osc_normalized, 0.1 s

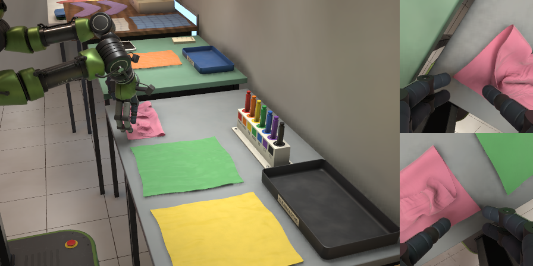R 378 -102 48, 1 0 -100, -50 -86 0, 38, tips 0 -28 145, 12 27 147, -12 26 147. L 388 109 47, 0 0 -100, 50 -87 0, 38, tips 0 28 146, 12 -27 146, -12 -27 147. Base. Camera 217 -1310 634, 26 85 -46, 95 -30 0

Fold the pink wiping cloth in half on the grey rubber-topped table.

[0.004, -0.001, -0.017, 0.000, 0.000, 0.000, 0.41, 0.000, 0.000, 0.000, 0.000, 0.000, 0.000, 0.000, 0.000, 0.000, 0.003, -0.006, -0.015, 0.000, 0.000, 0.000, 0.39, 0.000, 0.000, 0.000, 0.000, 0.000, 0.000, 0.000, 0.000, 0.000, 0.000, 0.000, 0.000]
